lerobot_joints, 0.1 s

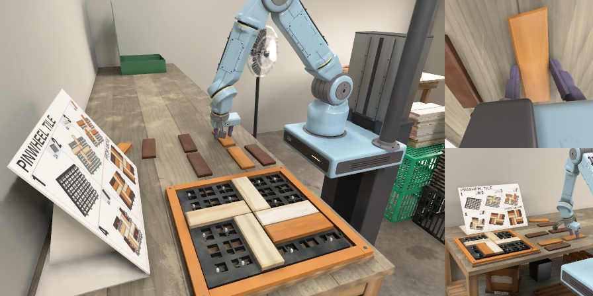R joints -3 37 -8 123 -43 27 112, 481 -85 878, -1 -32 -95, -100 -2 2, 45. Torso joints 539. Base. Camera 777 847 1304, -29 -85 -44, -95 32 0
{"j1.pos": -3.2, "j2.pos": 37.3, "j3.pos": -8.3, "j4.pos": 122.8, "j5.pos": -42.7, "j6.pos": 27.2, "j7.pos": 111.6, "grip.pos": 63, "t1.pos": 539.3, "forward.pos": 0.0, "left.pos": 0.0, "turn_left.pos": 0.0}

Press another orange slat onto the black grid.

{"j1.pos": -2.9, "j2.pos": 36.4, "j3.pos": -8.0, "j4.pos": 122.8, "j5.pos": -42.5, "j6.pos": 28.2, "j7.pos": 110.7, "grip.pos": 50, "t1.pos": 539.5, "forward.pos": 0.0, "left.pos": 0.0, "turn_left.pos": 0.0}
